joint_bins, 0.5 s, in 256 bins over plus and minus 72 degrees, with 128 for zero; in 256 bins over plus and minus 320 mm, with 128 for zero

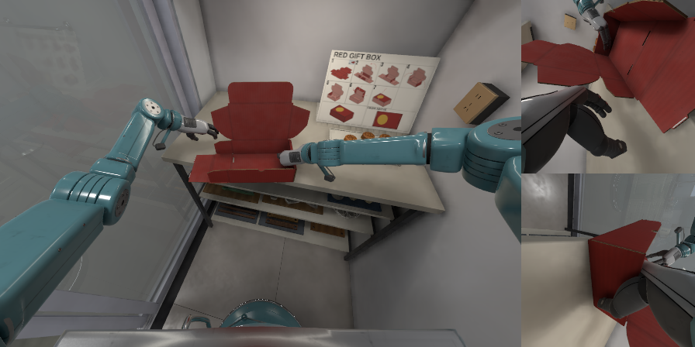R joints 96 31 -118 87 29 -17 -6, 647 -114 828, 79 -12 -60, -1 98 -22, 3, tips 16 39 123, 21 58 124, 4 56 124. L joints 67 16 -19 43 65 -65 -97, 723 221 860, 52 0 -86, -15 99 -8, 59, tips 15 -10 124, 21 -84 126, 5 -84 125. Torso joints 255. Base. Head 0 50. Camera 165 0 1304, 64 0 -77, 0 -100 0

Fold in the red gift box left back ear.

128 128 128 128 128 128 128 0 128 128 128 128 128 128 128 128 128 100 137 128 179 122 125 154 160 128 128 128 128 128 128 128 128 128 128 128 128 128 128 128
